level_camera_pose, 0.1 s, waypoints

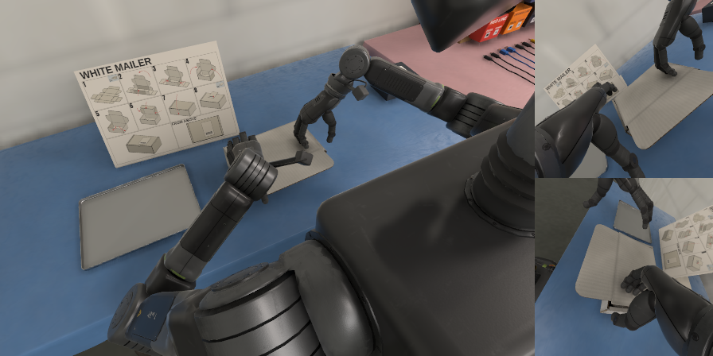R 104 578 597, 11 98 -14, -99 10 -12, 50, tips 15 14 124, 21 80 125, 4 78 125, -12 79 121, -27 81 109. L -58 548 467, 1 97 23, 24 22 -95, 96, tips 15 37 106, 21 -130 107, 4 -130 108, -12 -131 105, -30 -125 84. Base. Camera 1454, -5 77 63, 100 6 0
R526644399511598486401510488050t500500500i500500500m500500500r500500500l500500500 L485637367501597523524522405096t500500500i500500500m500500500r500500500l500500500 B500500500

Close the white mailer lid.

R526645399512598487402511486051i500499500m500502501r500499500 L500644375493597523527524407096i500500499m500500501r500501500l500499499
